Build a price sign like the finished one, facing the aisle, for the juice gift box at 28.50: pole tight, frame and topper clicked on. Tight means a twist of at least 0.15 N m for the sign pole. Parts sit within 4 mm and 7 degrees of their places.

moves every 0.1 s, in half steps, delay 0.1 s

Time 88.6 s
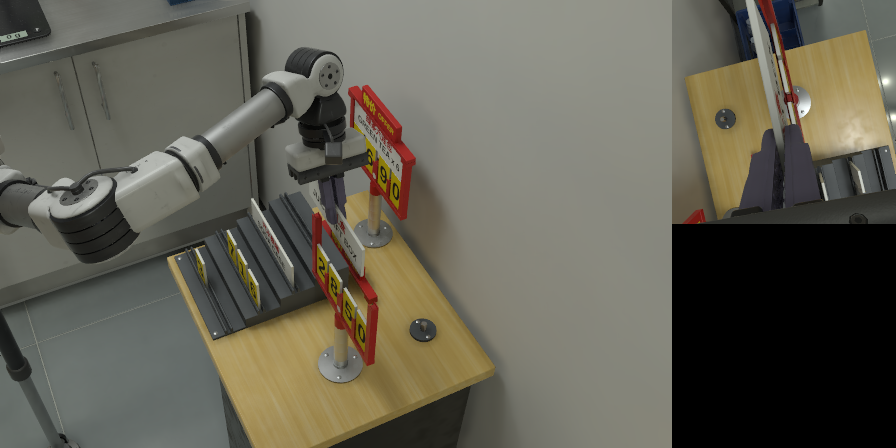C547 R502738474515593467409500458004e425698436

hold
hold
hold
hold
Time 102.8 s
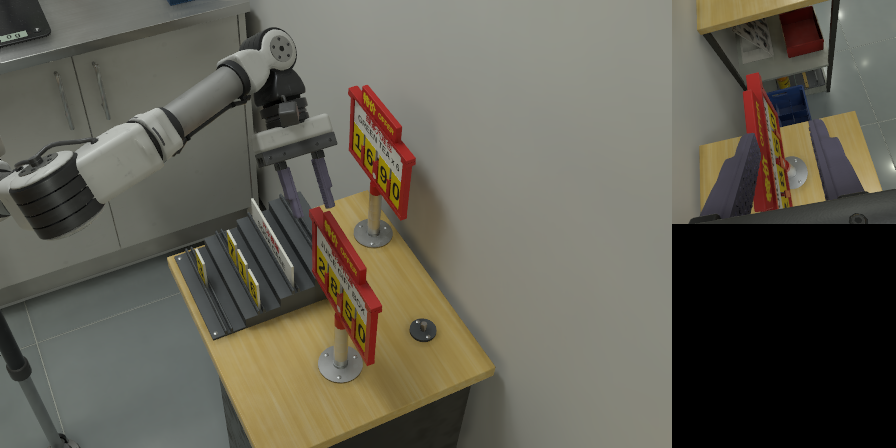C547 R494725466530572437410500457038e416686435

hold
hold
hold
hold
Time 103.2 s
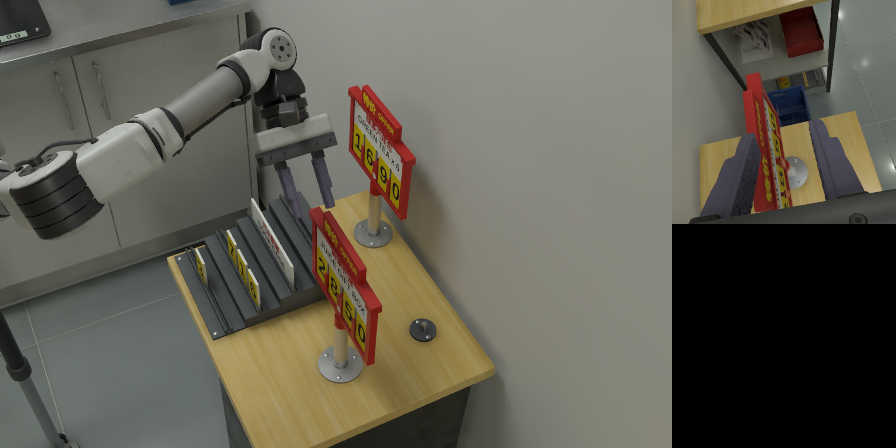C547 R494725466530572437410500457038e416686435

done
